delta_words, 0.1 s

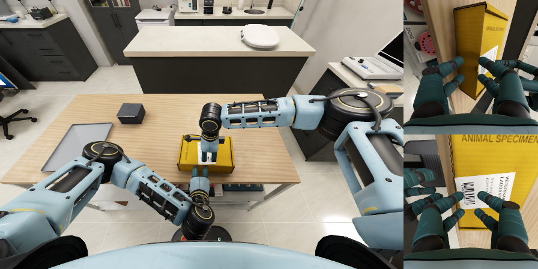R 29 512 290, 0 100 0, 2 0 100, 23, tips 18 -20 131, 19 19 131, -19 15 131, -19 -20 131. L -5 536 212, 2 62 79, 1 -79 62, 24, tips 19 20 131, 19 -20 131, -19 -20 131, -19 22 131. Base. Head 0 52. Camera 626, 0 79 61, 100 0 0

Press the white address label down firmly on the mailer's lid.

R right 53 up 28 away 8 tipaway 0 open 1t500500500i500500500m500504500r500499500 L left 49 up 36 away 18 tipnear 16 tipleft 1 open 1t500500500i500500500m500500500r500499500 B500500500
